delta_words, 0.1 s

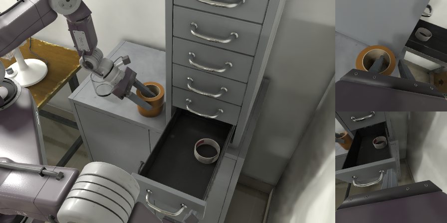R 66 810 348, 31 65 70, 91 0 -41, 0. L -68 827 800, 74 66 -13, -19 1 -98, 50. Camera 871, 0 74 67, 100 0 0

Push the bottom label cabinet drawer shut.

R right 3 away 8 L left 3 up 9 near 1 tipaway 0
